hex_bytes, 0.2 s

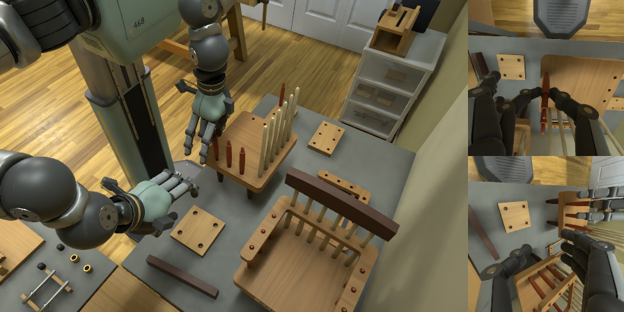R -115 561 315, 35 77 54, 41 -64 65, 46, tips 0 -32 145, 23 32 146, 0 32 146, -23 31 146. L -48 577 514, 0 100 -2, 57 2 82, 8, tips 0 13 144, 23 -77 145, 0 -13 146, -23 -77 145. Base. Camera 823, 0 79 61, 100 0 0

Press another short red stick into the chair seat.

800800800800800800A188008008008008008008008008008008008007F5802860800800800FFF800800800800800800800800800800800800800800800
